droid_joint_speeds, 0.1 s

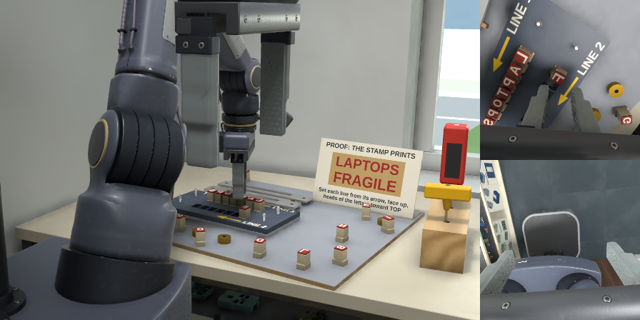R joints -24 11 13 90 -18 92 38, 364 -98 338, 0 0 -100, 0 -100 0, 110. L joints -34 -7 -120 115 -11 42 -63, 59 547 82, 0 0 -100, 30 -95 0, 27. Torso joints 529. Base. Camera 553 -505 427, -41 88 -24, 90 43 1

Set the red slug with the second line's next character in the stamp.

[0.00, 0.00, 0.00, 0.00, 0.00, 0.00, 0.00, 0.00, 0.62, 0.37, -0.21, 0.43, 0.89, -0.23, 0.70, 0.76, 0.000, 0.000, 0.000, 0.00]
